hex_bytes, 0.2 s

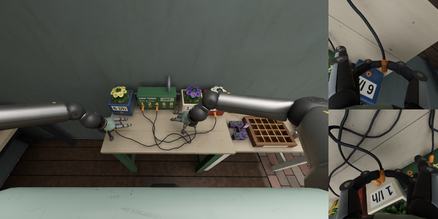R 125 683 395, -13 93 33, -88 -26 39, 7, tips 0 -15 129, 23 78 145, 0 10 130, -23 82 143. L -297 702 361, 11 95 30, -88 23 -41, 7, tips 0 16 128, 23 -88 141, 0 -9 130, -23 -77 146. Base. Head 0 54. Camera 1608, 0 81 58, 100 0 0

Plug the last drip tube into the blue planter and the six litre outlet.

848A248EF721868620FFF8008008008008008008008008008008008007857C182D8ED885A30FFF8008368388008008008007C1865800816804800800800800800
